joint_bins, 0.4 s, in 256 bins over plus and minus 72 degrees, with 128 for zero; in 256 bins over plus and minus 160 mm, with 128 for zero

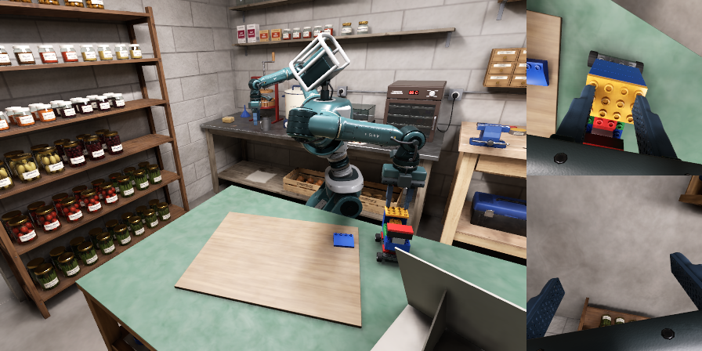R joints -21 131 27 110 -54 79 -147, 396 -308 218, 0 0 -100, 0 100 0, 110. L joints 138 61 47 112 70 82 80, -161 529 150, 2 0 -100, -98 19 -2, 40. Torso joints 360. Base. Camera 136 1304 597, 13 -90 -41, -99 -13 -5

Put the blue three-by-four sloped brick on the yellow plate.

128 128 128 128 128 128 128 255 122 117 134 136 129 126 132 169 128 128 128 128
